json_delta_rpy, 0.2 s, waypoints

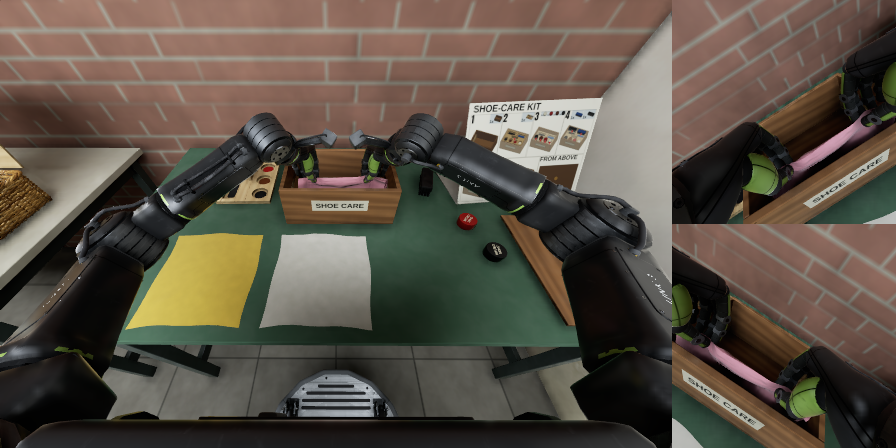R 592 -83 152, 9 19 -98, 99 9 11, 0, tips 16 43 122, 22 57 125, 5 57 125, -12 53 122, -28 55 109. L 594 61 153, 10 -18 -98, -99 7 -12, 0, tips 15 -42 123, 20 -56 125, 4 -56 124, -13 -53 122, -27 -55 110. Base. Head 0 49. Camera 102 0 526, 66 0 -75, 0 -100 0

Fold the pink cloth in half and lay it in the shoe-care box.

{"right": {"position": {"x": 0.0, "y": 0.8, "z": 0.7}, "thumb": {"thumb_x": 0.7, "thumb_y": 10.2, "thumb_z": -4.2}, "index": {"index_x": -1.2, "index_y": -8.2, "index_z": -3.2}, "middle": {"middle_x": -0.4, "middle_y": -2.3, "middle_z": -1.1}, "ring": {"ring_x": 0.0, "ring_y": -0.1, "ring_z": 0.0}, "little": {"little_x": 0.1, "little_y": 0.7, "little_z": 0.0}}, "left": {"position": {"x": 0.0, "y": 0.1, "z": 0.3}, "thumb": {"thumb_x": 1.3, "thumb_y": -11.2, "thumb_z": -4.5}, "index": {"index_x": -0.4, "index_y": 7.5, "index_z": -3.1}, "middle": {"middle_x": 0.1, "middle_y": 2.3, "middle_z": -1.0}, "ring": {"ring_x": 0.0, "ring_y": 0.2, "ring_z": 0.0}, "little": {"little_x": 0.1, "little_y": 0.0, "little_z": 0.0}}, "base": {"forward": 0.0, "left": -0.1, "turn_left": 0.0}}
